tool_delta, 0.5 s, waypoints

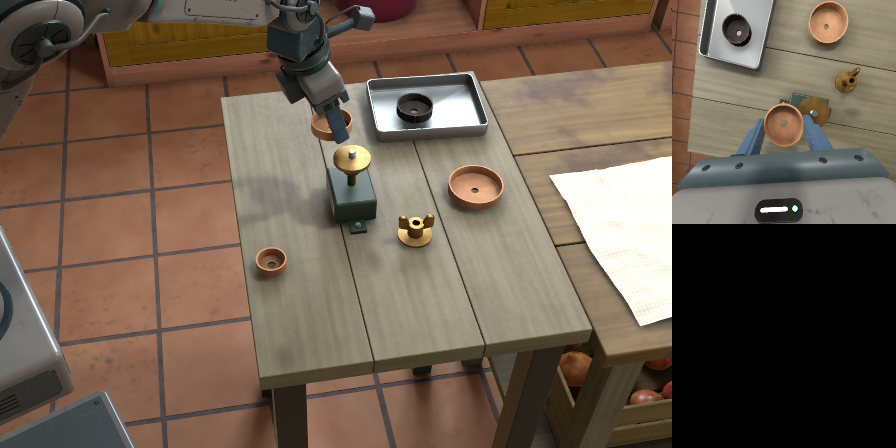R -2 808 951, 25 96 12, 43 0 -90, 54. Camera 934, 0 73 68, 100 -1 0

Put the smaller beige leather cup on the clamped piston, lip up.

R510547497498500506499
